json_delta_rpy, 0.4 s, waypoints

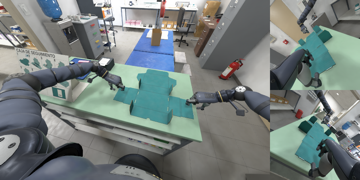R 515 -234 29, 0 22 -98, -1 98 22, 29, tips 16 17 107, 16 78 108, 6 44 75, -10 40 66, -21 39 60. L 512 260 29, 1 -21 -98, -1 98 -21, 29, tips 16 -16 107, 16 -77 108, 6 -44 75, -10 -40 66, -21 -39 59. Base. Head 16 49. Camera 123 22 533, 64 19 -75, 28 -96 0

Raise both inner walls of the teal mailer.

{"right": {"position": {"x": 0.7, "y": 4.1, "z": -29.1}, "rotation": {"roll": -0.1, "pitch": 0.2, "yaw": 0.1}, "thumb": {"thumb_x": -0.1, "thumb_y": 0.2, "thumb_z": -0.7}, "index": {"index_x": -0.1, "index_y": 0.2, "index_z": 0.1}, "middle": {"middle_x": 0.0, "middle_y": -0.3, "middle_z": -0.1}, "ring": {"ring_x": -0.1, "ring_y": -0.2, "ring_z": 0.1}, "little": {"little_x": -0.5, "little_y": 0.0, "little_z": 0.4}}, "left": {"position": {"x": 0.5, "y": -3.6, "z": -27.9}, "rotation": {"roll": 0.1, "pitch": 0.2, "yaw": -0.1}, "thumb": {"thumb_x": 0.1, "thumb_y": 0.0, "thumb_z": 0.0}, "index": {"index_x": 0.5, "index_y": -0.1, "index_z": -0.2}, "middle": {"middle_x": 0.0, "middle_y": 0.0, "middle_z": 0.1}, "ring": {"ring_x": 0.0, "ring_y": -0.1, "ring_z": -0.5}, "little": {"little_x": 0.2, "little_y": 0.0, "little_z": 0.0}}, "base": {"forward": -0.2, "left": 0.0, "turn_left": 0.0}}
